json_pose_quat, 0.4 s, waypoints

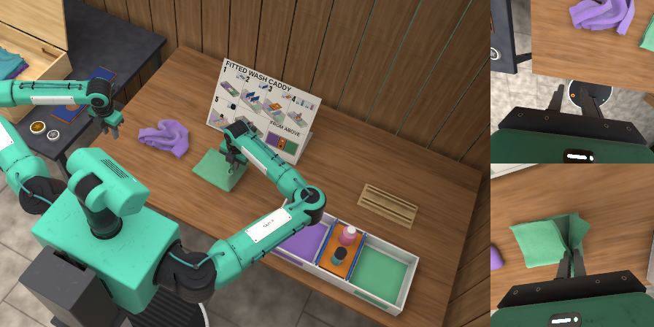R 599 -96 95, 0 0 -100, -5 -100 0, 7. L 421 311 236, -1 -1 -100, 0 -100 1, 32. Base. Camera -264 -488 1562, 51 21 -84, 46 -89 6
{"right": {"position": [0.599, -0.096, 0.095], "rotation": [0.001, 1.000, -0.027, -0.002], "gripper": 0.007}, "left": {"position": [0.421, 0.311, 0.236], "rotation": [0.004, 1.000, -0.002, -0.007], "gripper": 0.032}, "base": [0.000, 0.000, 0.000]}

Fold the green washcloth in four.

{"right": {"position": [0.605, -0.001, 0.084], "rotation": [0.119, 0.993, -0.016, -0.005], "gripper": 0.006}, "left": {"position": [0.421, 0.311, 0.235]}}
